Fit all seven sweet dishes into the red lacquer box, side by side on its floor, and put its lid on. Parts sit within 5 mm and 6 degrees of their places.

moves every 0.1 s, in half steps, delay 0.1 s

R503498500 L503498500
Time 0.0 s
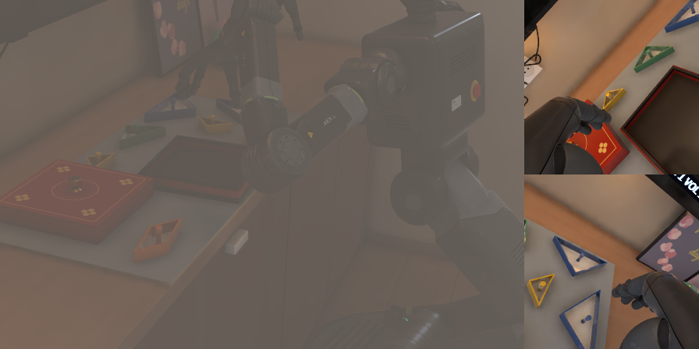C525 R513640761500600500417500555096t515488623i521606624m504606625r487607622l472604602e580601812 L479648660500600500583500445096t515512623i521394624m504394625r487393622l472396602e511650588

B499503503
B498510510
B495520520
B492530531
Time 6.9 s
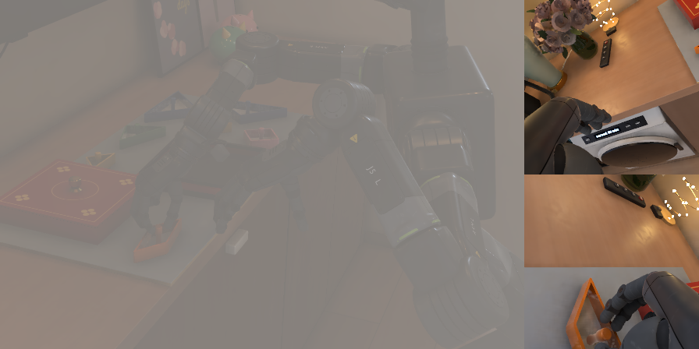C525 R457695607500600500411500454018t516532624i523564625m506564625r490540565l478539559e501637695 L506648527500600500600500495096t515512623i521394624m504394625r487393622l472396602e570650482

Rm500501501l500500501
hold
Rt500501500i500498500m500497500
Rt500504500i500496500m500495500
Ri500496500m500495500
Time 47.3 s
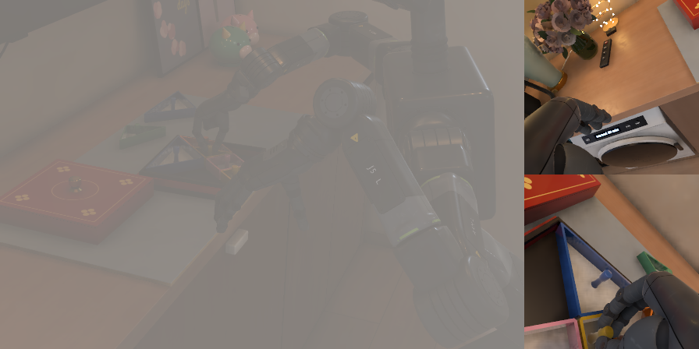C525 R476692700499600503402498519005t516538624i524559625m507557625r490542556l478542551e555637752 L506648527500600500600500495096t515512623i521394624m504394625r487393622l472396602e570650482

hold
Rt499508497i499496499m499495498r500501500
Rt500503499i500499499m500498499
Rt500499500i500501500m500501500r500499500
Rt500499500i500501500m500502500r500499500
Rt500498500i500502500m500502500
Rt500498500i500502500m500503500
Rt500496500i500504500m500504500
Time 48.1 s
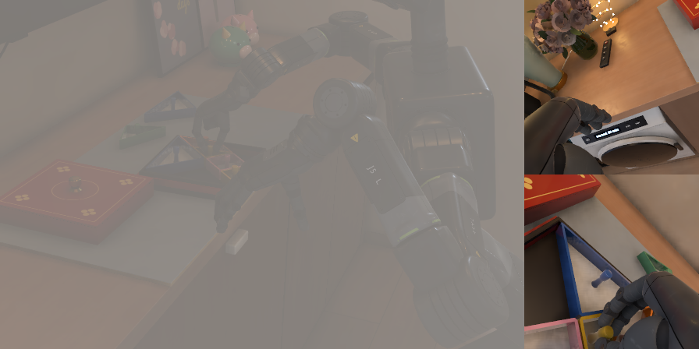C525 R476692700499600503402498519010t516535625i524561625m506559626r490542556l478542551e555637752 L506648527500600500600500495096t515512623i521394624m504394625r487393622l472396602e570650482

Rt500497500i500503500
Rt500497500i500501500r500499502l500499501
Ri500499500r500499506l501498505
R501496502t499497500i500501501m500502500r500499505l500498504
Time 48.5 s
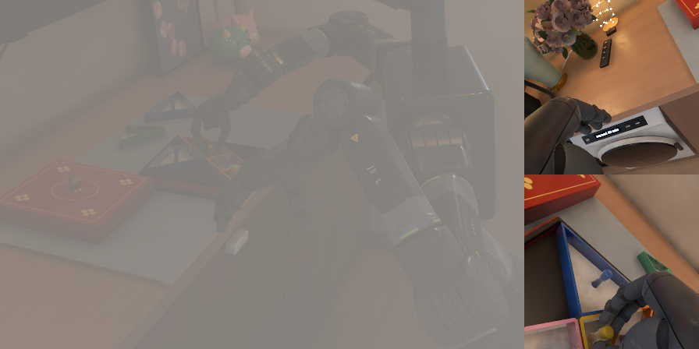C525 R476692700499600503402498519016t516532625i524564625m506563626r490541557l478541551e555637752 L506648527500600500600500495096t515512623i521394624m504394625r487393622l472396602e570650482

R498476504t499494500i500504501m500505500l501498506
R490458510i500504500r500500502
R462460530500506500500r500500502l501500504
R434474553498510501500r500500502
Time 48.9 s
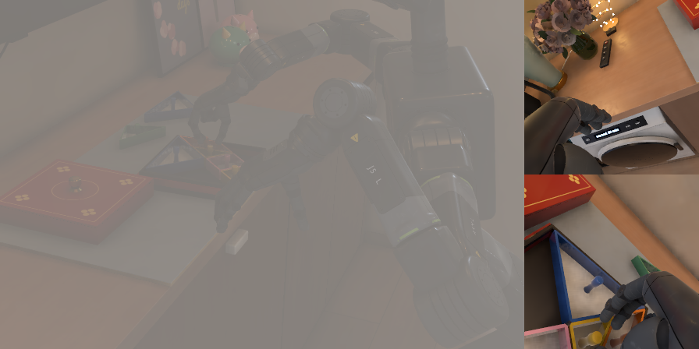C525 R474687701499600503402498519026t515526625i524567625m506567626r490540562l479539558e555636752 L506648527500600500600500495096t515512623i521394624m504394625r487393622l472396602e570650482

R415488567498510501500i500501500r500500502e473490490
R412496569498510501500r500500502
R410498570500510500500r500500502
R412498569500510500500
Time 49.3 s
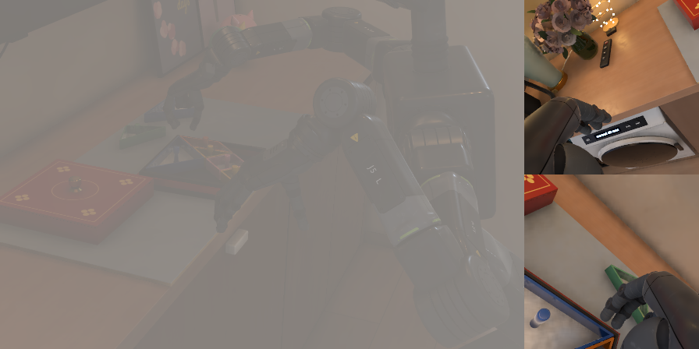C525 R457684715499600502404499527027t515526624i524568625m506568626r490540565l479539559e550634750 L506648527500600500600500495096t515512623i521394624m504394625r487393622l472396602e571650482

R412498569498512501500
R412502569498512501500
R421504565498510501500
R430506556501508502500
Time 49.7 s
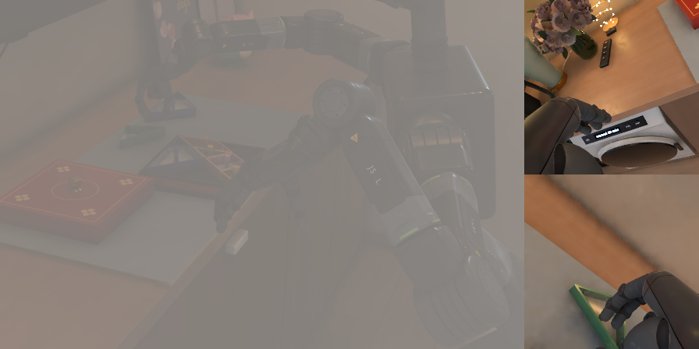C525 R438685729500600500406500535027t515526624i524568625m506568626r490540566l479539559e539635744 L506648527500600500600500495096t515512623i521394624m504394625r487393622l472396602e570650482

R451510541501506502500
R470514524501504502500
R487510512
hold
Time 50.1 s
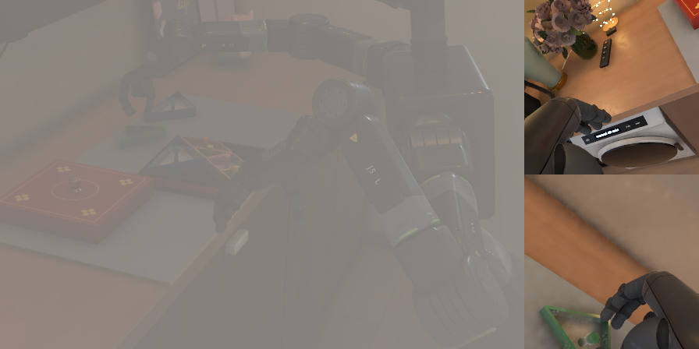C525 R428688737500600500408500538027t515526624i524568625m506568626r490540566l479539559e530636738 L506648527500600500600500495096t515512623i521394624m504394625r487393622l472396602e570650482

hold
hold
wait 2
R503498498
hold
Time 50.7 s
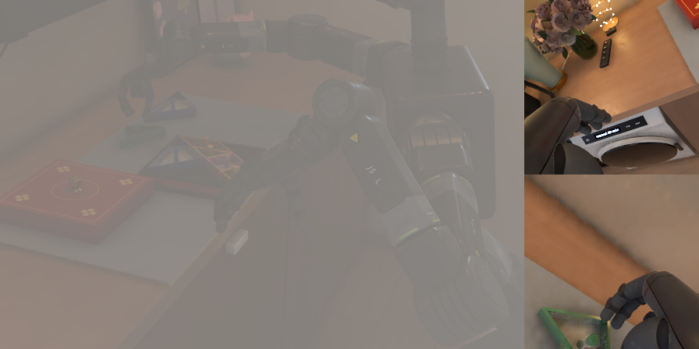C525 R428688737500600501408500538027t515526624i524568625m506568626r490540566l479539559e530636738 L506648527500600500600500495096t515512623i521394624m504394625r487393622l472396602e571650482

R503498500
hold
hold
R503508500t500503500i500498500m500498500
R503520500497502500500t501505499m500497499
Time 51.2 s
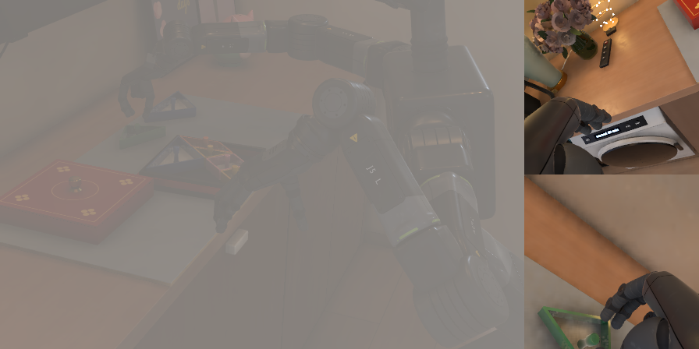C525 R428688737500600501408499538027t515526624i524568625m506568626r490540566l479539559e530637738 L506648527500600500600500495096t515512623i521394624m504394625r487393622l472396602e571650482

R501528502t500502500m500498500
R500528500t500503499m500498499
R502524499t500499500i500499500m500500501
R502516499m500501500
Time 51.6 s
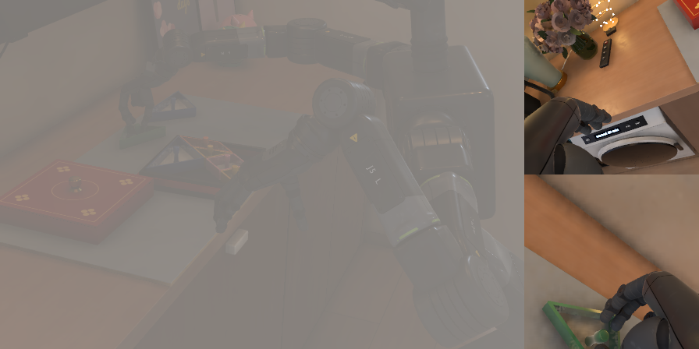C525 R428694737500600499408500539021t515530624i524566625m506565625r490540566l479539559e529639738 L506648527500600500600500495096t515512623i521394624m504394625r487393622l472396602e570650482

Rm500501500
hold
R503498500
Rt500504500i500495500m500495500
hold
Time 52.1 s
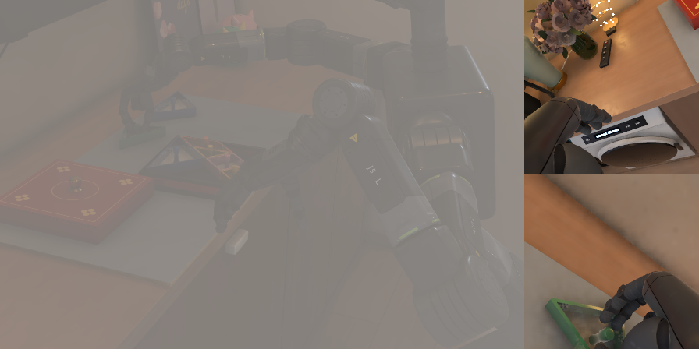C525 R428696737500600499408500539022t515528624i524565625m506566625r490540566l479539559e529640738 L506648527500600500600500495096t515512623i521394624m504394625r487393622l472396602e570650482

Ri500495500m500495500
Rt500503500i500495500m500495500
Rt500503500i500495500m500495500
Rt500503500i500495500m500495500
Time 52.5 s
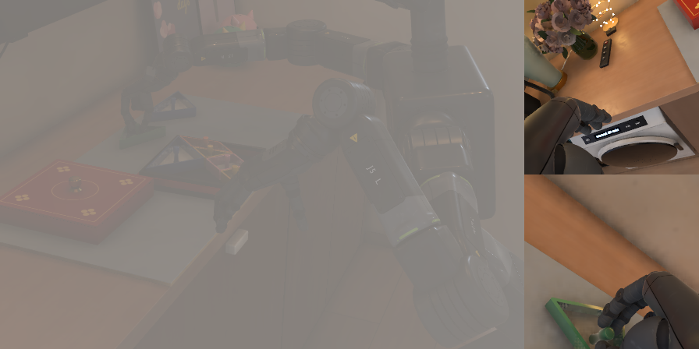C525 R429696737500600499408500539011t515533624i524558626m506559625r490540566l479539559e529640738 L506648527500600500600500495096t515512623i521394624m504394625r487393622l472396602e570650482

Rt500503500i500494500m500495500
Rt500502499i499498499m500499499
Rt501507498i499497498m500497498r500500498l500500499
Rt501512496i498496497m500496497r500500497l500500497
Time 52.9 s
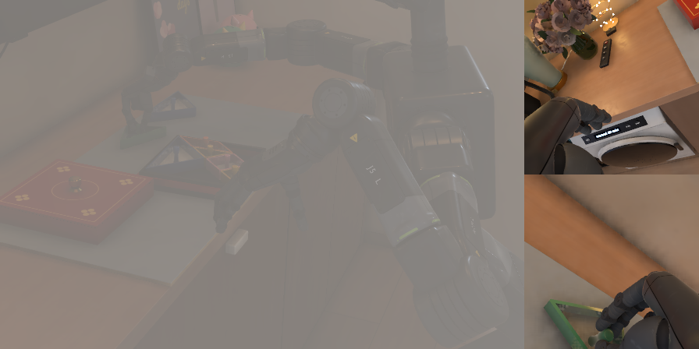C525 R428696737500600499408500539007t515534624i524555626m506556626r490540566l479539559e529640738 L506648527500600500600500495096t515512623i521394624m504394625r487393622l472396602e571650482

R503486500500502500500t501512496m500495497l501500497
R504464499500508500500t501512496i499494498m499494497r500500497
R512448493501516502500r500500497l501501498
R525442487503526500500l500500498
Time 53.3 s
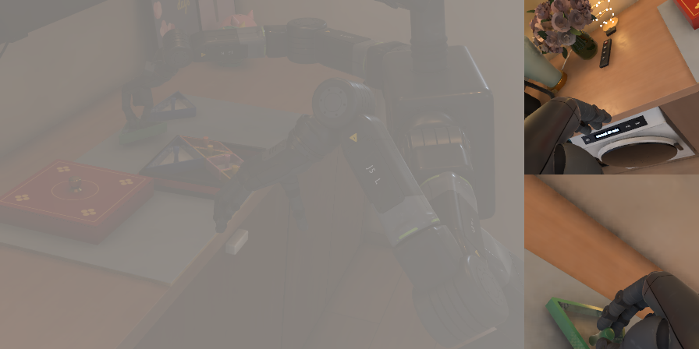C525 R429692736500600499410500543005t515536624i524556625m506556625r490540562l479540556e529639738 L506648527500600500600500495096t515512623i521394624m504394625r487393622l472396602e570650482

R537448483502534499500r500500497l500500498
R544458478500538500500l500500498e514474509
R547470476500538500500r500501497l500501498
R550476476502538499500
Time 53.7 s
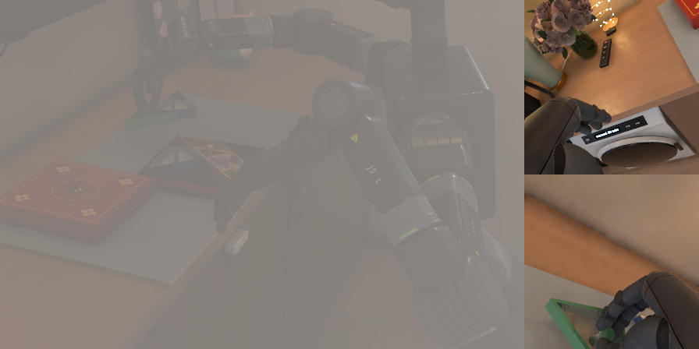C525 R437682732499600500423499563005t515536624i524555625m506556625r490540559l479540554e532634740 L506648527500600500600500495096t515512623i521394624m504394625r487393622l472396602e570650482

R550482476500538497500r500501498l500501498
R551484475500538500500
R551488475500536500500
R551490475502538499500i498494498r500501499l500501499
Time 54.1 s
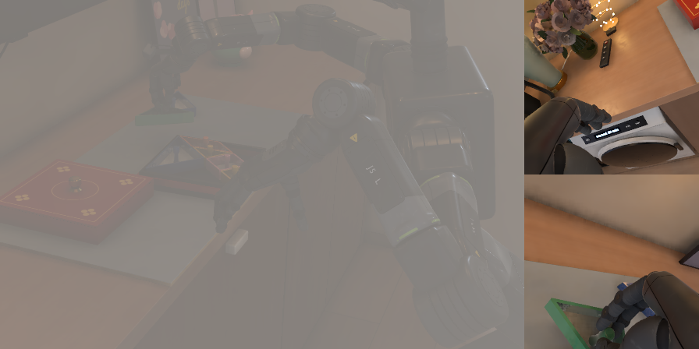C525 R448679727499600501445499584005t515536624i524555625m506556625r490541557l478541552e534631741 L506648527500600500600500495096t515512623i521394624m504394625r487393622l472396602e570650482

R551492475500538497500
R552492472500538497500
R551494475500538500500m500495498r499501499
R551494475500538500500e494492495
